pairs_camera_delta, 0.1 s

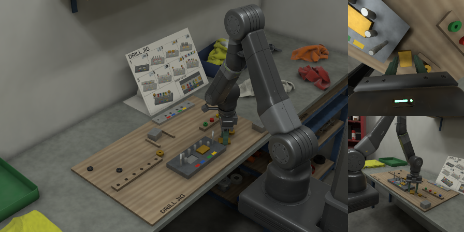R 210 92 1917, 0 84 55, -2 -55 84, 43. Base. Camera 1163, 0 -84 -55

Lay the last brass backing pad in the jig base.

position x=+0 y=+2 z=+1 rotation rx=-0.1 ry=+0.0 rz=+0.0 | base forward=+0 left=+0 turn_left=+0.0
